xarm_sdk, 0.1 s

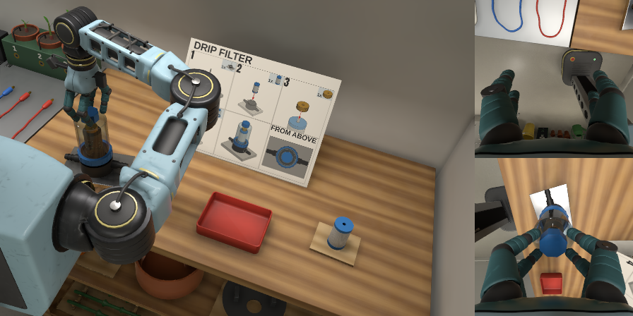R 446 19 197, -1 0 -100, 99 -13 -1, 37, tips 18 -27 131, 19 27 131, -19 26 131, -19 -27 131. L 287 330 234, 0 0 -100, 0 -100 0, 112, tips 19 66 131, 19 -66 131, -19 -66 131, -19 66 131. Base. Camera -304 -441 896, 71 9 -69, 23 -97 11
right.set_servo_cartesian([445.9, 18.9, 196.9, -179.5, 0.1, 82.7])
right.set_gripper_position(284)
right.move_thumb(18.3, -26.7, 130.7)
right.move_index(18.6, 26.8, 130.9)
right.move_middle(-18.6, 26.4, 130.9)
right.move_ring(-18.6, -27.0, 130.7)
left.set_servo_cartesian([286.9, 329.9, 233.6, 179.9, 0.1, 0.0])
left.set_gripper_position(850)
left.move_thumb(18.6, 66.1, 131.0)
left.move_index(18.6, -66.1, 131.0)
left.move_middle(-18.6, -66.1, 131.0)
left.move_ring(-18.6, 66.1, 131.0)
base.move(0.0, 0.0, 0.0)

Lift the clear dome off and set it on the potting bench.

right.set_servo_cartesian([445.9, 19.1, 196.7, -180.0, -0.1, 47.1])
right.set_gripper_position(271)
right.move_thumb(18.4, -24.9, 130.8)
right.move_index(18.6, 24.4, 130.9)
right.move_middle(-18.6, 24.4, 131.0)
right.move_ring(-18.6, -25.2, 130.7)
left.set_servo_cartesian([286.8, 330.0, 233.6, 179.9, 0.1, 0.0])
base.move(-0.1, -0.1, 0.0)
